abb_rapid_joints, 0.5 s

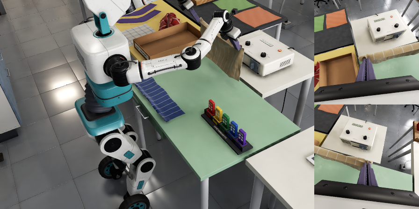R joints 94 22 -78 55 -107 76 -155, 727 -177 1029, 50 7 -87, 14 -99 0, 3. L joints 92 26 -73 56 71 -77 20, 729 224 1028, 49 -7 -87, -14 -99 0, 2. Torso joints 339. Base. Camera -290 -1417 1999, 29 70 -65, 89 -45 -9
T_ROB_R: MoveAbsJ [93.8,22.0,-78.1,55.4,-107.4,75.7,-154.6], vmax, fine, tool0;
T_ROB_R: g_MoveTo 2.7;
T_ROB_L: MoveAbsJ [91.6,26.5,-73.4,55.5,71.2,-76.7,20.1], vmax, fine, tool0;
T_ROB_L: g_MoveTo 2.1;
Set_torso [338.8];
Set_base [0.0,0.0,0.0];

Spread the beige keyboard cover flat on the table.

T_ROB_R: MoveAbsJ [93.6,22.1,-78.2,55.6,-107.5,75.6,-154.5], vmax, fine, tool0;
T_ROB_R: g_MoveTo 4.1;
T_ROB_L: MoveAbsJ [91.6,26.5,-73.4,55.6,71.1,-76.7,20.1], vmax, fine, tool0;
T_ROB_L: g_MoveTo 0.0;
Set_base [0.1,-0.1,0.0];
